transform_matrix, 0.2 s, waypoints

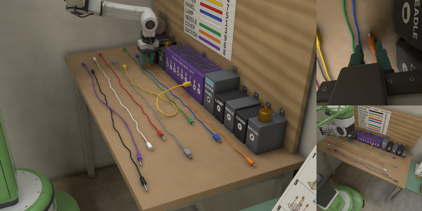R 691 280 870, 0 19 -98, 100 0 0, 28. Base. Camera 121 -1336 1553, 32 82 -48, 93 -37 -2
matrix: -0.005 1.000 0.003 0.691 0.982 0.005 0.191 0.280 0.191 0.004 -0.982 0.870; gripper: 0.028
base: 0.000 0.000 0.000

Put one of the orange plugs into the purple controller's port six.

matrix: -0.020 1.000 0.009 0.693 0.982 0.018 0.189 0.280 0.189 0.012 -0.982 0.868
